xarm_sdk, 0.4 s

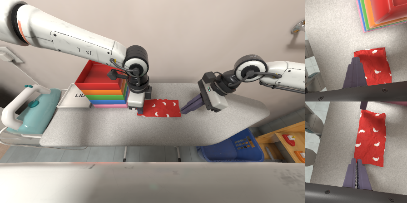R 377 -148 935, 1 44 -90, 100 0 1, 4. L 378 57 928, 0 6 -100, 100 -9 0, 0. Base. Head 0 55. Camera 141 0 1342, 58 0 -82, 0 -100 0
right.set_servo_cartesian([377.5, -147.7, 934.5, 179.6, -26.1, 90.1])
right.set_gripper_position(27)
left.set_servo_cartesian([378.0, 57.2, 927.6, -179.9, -3.3, 84.6])
left.set_gripper_position(0)
base.move(0.0, 0.0, 0.0)
head.move(0.0, 54.9)

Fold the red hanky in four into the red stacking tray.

right.set_servo_cartesian([393.1, -189.4, 953.4, 180.1, -28.8, 89.9])
right.set_gripper_position(140)
left.set_servo_cartesian([385.8, 21.1, 941.0, -179.4, -1.3, 70.1])
left.set_gripper_position(139)
base.move(0.2, -0.1, 0.0)
